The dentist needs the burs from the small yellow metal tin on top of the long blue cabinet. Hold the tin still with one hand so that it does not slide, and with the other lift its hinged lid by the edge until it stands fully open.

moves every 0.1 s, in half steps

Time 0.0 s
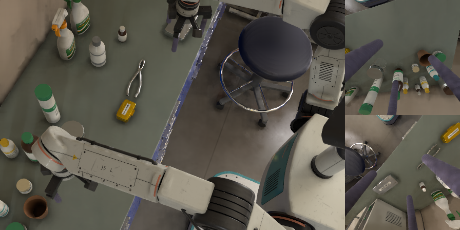C565 R534770445500600500462500408116e618684398 L453780325500600500462500408116e543699288

R502498499 L502498499
R499500494496510497500 L505500506497506508500
R493504486493524494500 L513502518493516519500
R488508479490534493500 L522502532491524524500
R485508474488536493500 L527504543490526525500
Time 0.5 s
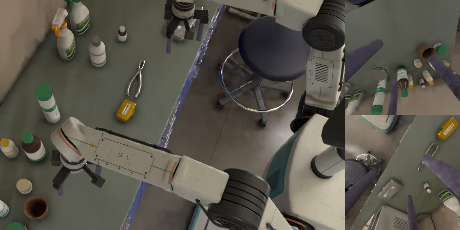C565 R532772442504600494444497417116e614685397 L456781330486599496451489414116e550695291

R482512471488536493500 L531506547490524527500
R479514470489536492500 L530508550490524527500
R487510477492526493500 L523506536493518519500e531490519
R495502489 L511502515497508508500e494498483
Le471502463
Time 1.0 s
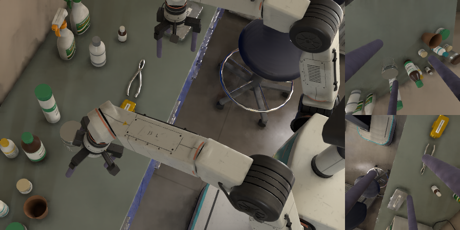C565 R528774437507599486427495431116e606688397 L461782340470595492441475423116e561690296

R500498496 Le464506457
Le463510458
L503498501e463512458
Le463514458
Le462516461
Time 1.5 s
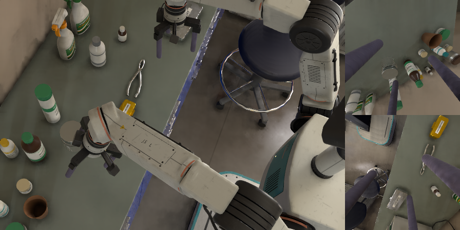C565 R528774437507599486428495431116e606688397 L461783340470595493441475423116e553692284

Le462518461
Le463522462
Le461524463
Le462526465
Le462530467
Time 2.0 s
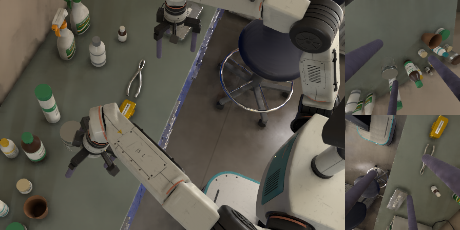C565 R528774437507599486428495431116e607688397 L461783340470595493441476423116e544697272

Le461532468
Le461534469
Le462536471
Le463538473
R499500494497506499460 L507500506498504505500e471530485
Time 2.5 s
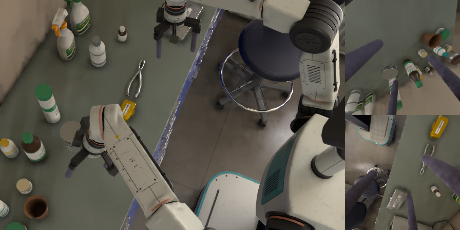C565 R528774436507599485427495432116e607688397 L461783340469595493441475423116e534705263

R490508483494520496460 L519506526493514514500e491510504
R484514475490532493460 L528508546490522522500e504492522
R483518473488536493500 L532510554490526527500
R483520473488536493460 L532512554490526527500
R481520474488536493460 L533512551492524526500
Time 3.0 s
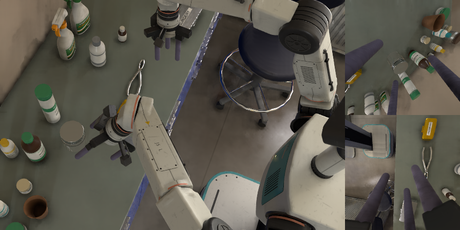C565 R523779430508596474410496457046e601691398 L468786352448585493434455440116e536703268

R481518474488536493460 L532512549492524526500e511490537
R482520471488536493465 L530514550490526525500e508494540
R480522472488534493500 L530516550490526525500e509494547
R482522475489534492500 L532516549492524526500e511494548
R482522475489536492500 L532516549492524526500e511496552
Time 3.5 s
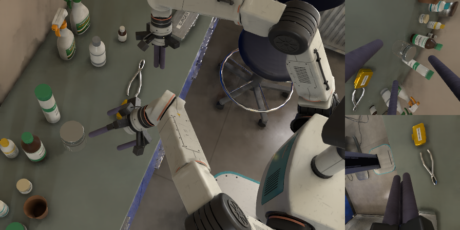C565 R517785423505592461400501490008e596694400 L475790366429570501435435461116e540700279

R484524475489536494500 L532516549490526527500e512500554
R482524475489536494500 L531518552490526527500e511502557
R483524477488536493500 L530520550492524526500e510506559
R483524477489536492500 L532520549491524524500e510508559
R483526477489536492500 L531522547490526525500e508512560
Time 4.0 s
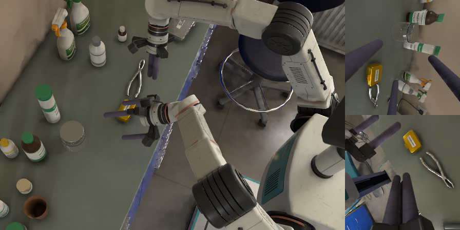C565 R512793416497587451403510524008e592697401 L483796381415552513447417482116e544700295

R483526477489536494500 L531524547490526527500e509516562
R484526479489536494500 L531524547492526526500e510522564
R484526481489536492500 L530526546492526526500e499530555
R485524483489536492500 L526524541490524527500e490534549
R488522484488536493500 L523520536490524527500e493532545
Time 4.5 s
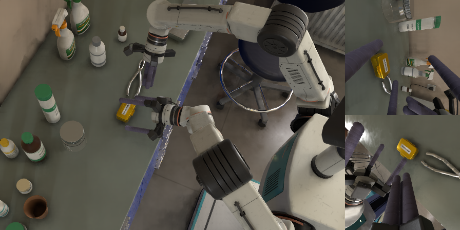C565 R507800411485582445418521554008e590699400 L491803394410532530467406502116e545706311

R490516487488536493500 L521514530492526526500
R494510492490530493500 L516510521492522521500
R497502495496516497500 L508504507
L504500500499504503500
hold
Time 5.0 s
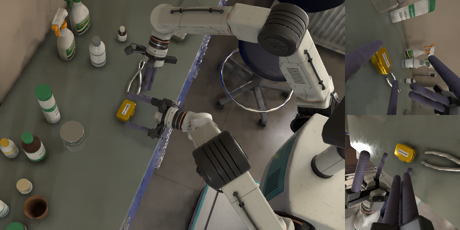C565 R506803410479580444430527566008e590699401 L494806398411523541479403510116e546709317

R501498497
hold
hold
R503496496 L500496496
hold
hold
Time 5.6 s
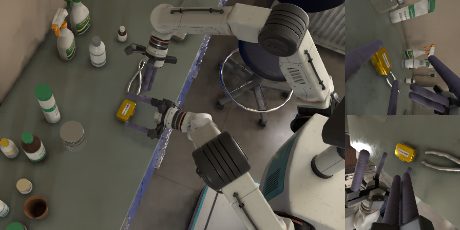C565 R506802410479580444430527566008e590698401 L493805398411523540479403510116e546709317

hold
hold
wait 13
R499514483499504498500 L491516504
R497530470500510496500 L480536509501498502484
R495538467501512493500e477512475 L478546510e460552519
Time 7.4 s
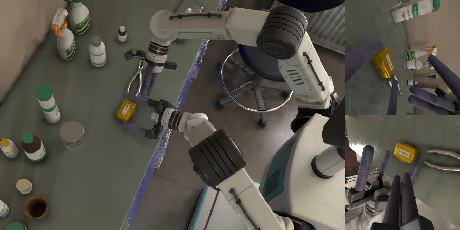C565 R505807406478580445434529569008e589699399 L490811399411522540480403509116e544713320

R494536468501510493500e477514475 L482544508e445556501
R495534465500510496500e479514479 L486532502e462542498
R497534466500512496500 L494516501500502500482
R498534468500512496500 L499504498
R497532470500510496500
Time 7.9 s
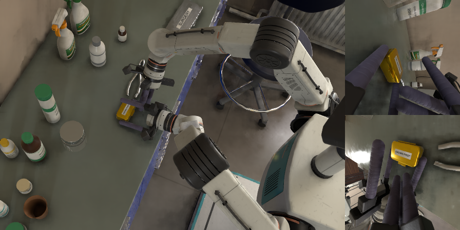C565 R504817397477582447443533575008e584702392 L488817400411522540480403509088e537721320

R496520482501506497500
hold
R501498497 L502500499500500500504
hold
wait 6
R501502497
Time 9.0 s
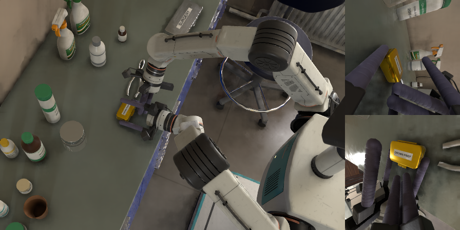C565 R503819396477582448444533576008e583703391 L488817400411522540480403510088e537721320

R496518491e489512514
R491532485500502500500e485516525
R489524490e485516520
R489506496498500501500
R493490499494496505500
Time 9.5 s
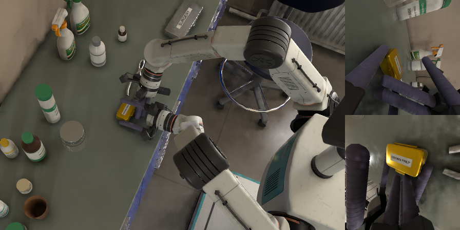C565 R501824394477582447445533576008e581705395 L487817400411522540480403510088e537721320

R495478498490494511500
R494470501485496516500
R493466503484498518500
R489468510488500521500
R485472516495504522500
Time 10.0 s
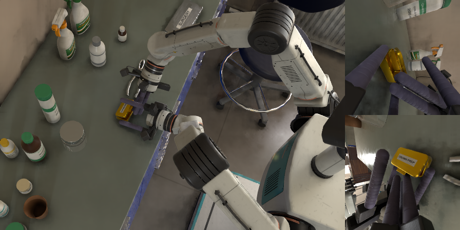C565 R498817395467571438437533571008e585704407 L487817400411522540480403510088e537721320

R479478525500512524500e517494523
R473484532505518524500
R470490536508522523500
R467492533509524520500
R468496526508522518500
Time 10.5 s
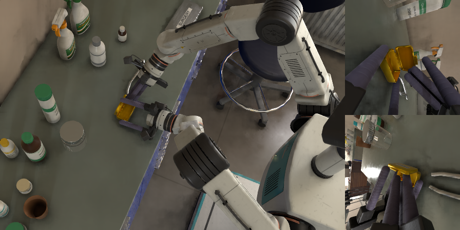C565 R490813404443564448444517581008e590702412 L487817400411522540480402509088e537721320

R478496519507518514500
R501488513e510492498
R522480510504504503500
R521484503
R508494498500500500500
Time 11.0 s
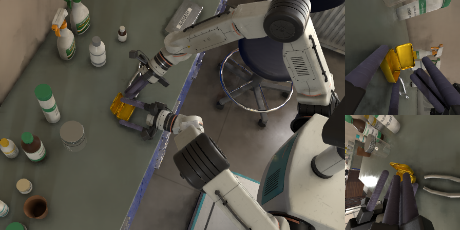C565 R491811408435561456451510586008e595699412 L488817401411522540480402509088e537721320

hold
hold
hold
hold
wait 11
R514482511499498498500 L500500496502500499514
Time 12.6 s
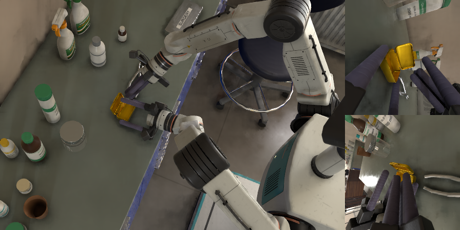C565 R491811408435561455450511586008e595699413 L488817400411522540480402509088e537721320

R526464528 L500502496502500499512
R536450543498498496500
R541442549498496496540e531480501 L504494498500502500500
R542436553498494496540e531482501 L507484497
R542434553497492495540e532486507 L510476493500500500516
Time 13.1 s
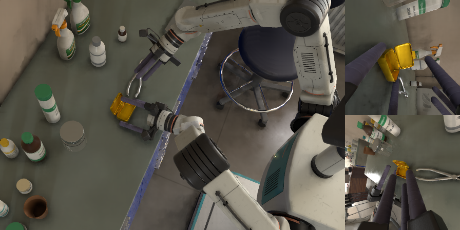C565 R501796421438562452448514584041e605693413 L488816400412522541480403509100e537720319

R539434550497492493540e527490511 L517454490
R535438546497492495540e523494511 L525430486
R527448534497494495540 L523418487
R519460522500496496538 L517424490
R509478509 L507452492
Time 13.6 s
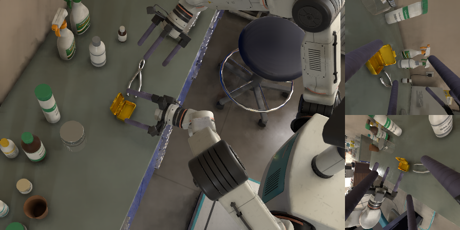C565 R508782432444564448444517581116e612690415 L494798398412522541480403509116e543708311

R503494501
hold
hold
hold
R503496496
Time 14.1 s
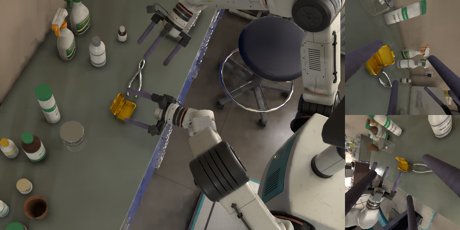C565 R508782432444564448444517581116e612690415 L493797398411523541479403509116e544707310

hold
L502498499
hold
L501498497
hold
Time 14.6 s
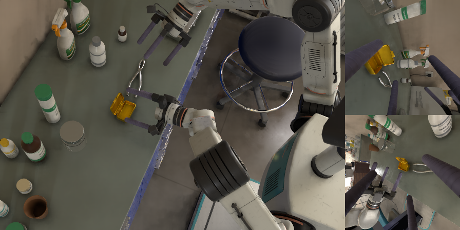C565 R508782432444564448444517581116e612690415 L493797398411523541480403509116e544707310

hold
hold
hold
hold
hold
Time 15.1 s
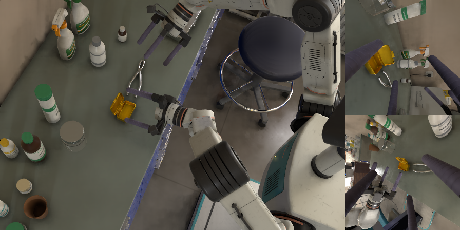C565 R508782432444564448444517581116e612690415 L493797398411522541480403509116e544707310

done
